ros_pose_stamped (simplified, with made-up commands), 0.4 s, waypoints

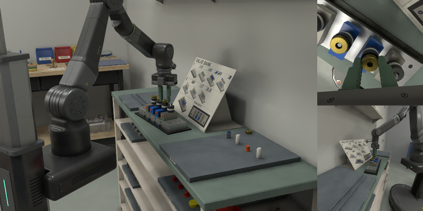R 575 -59 113, 0 0 -100, 21 -98 0, 26. Base. Camera -715 -1007 548, 76 58 -28, 60 -80 -3
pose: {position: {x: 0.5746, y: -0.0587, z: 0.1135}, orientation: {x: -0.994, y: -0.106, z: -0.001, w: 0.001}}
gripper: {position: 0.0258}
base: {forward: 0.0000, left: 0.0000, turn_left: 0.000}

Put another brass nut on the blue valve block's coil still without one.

pose: {position: {x: 0.5746, y: -0.0586, z: 0.1138}, orientation: {x: -0.994, y: -0.110, z: 0.000, w: 0.001}}
gripper: {position: 0.0390}
base: {forward: -0.0001, left: -0.0002, turn_left: 0.000}
